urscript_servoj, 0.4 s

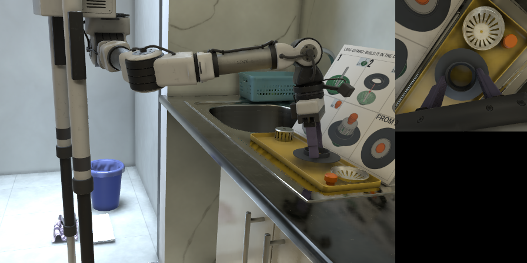R joints 96 86 -78 72 77 -88 24, 576 -583 901, 14 -18 -97, -76 -65 1, 59. Torso joints 598. Base. Camera -88 -1278 1196, 43 86 -28, 90 -44 4
servoj([1.6733, 1.5063, -1.3686, 1.2547, 1.3429, -1.5410, 0.4172])
rq_move(119)
set_torso([0.598])
set_base([0.000, 0.000, 0.0000])

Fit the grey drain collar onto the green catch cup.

servoj([1.6810, 1.5438, -1.3466, 1.4283, 1.3849, -1.6053, 0.5470])
rq_move(142)
set_base([0.000, 0.000, -0.0001])
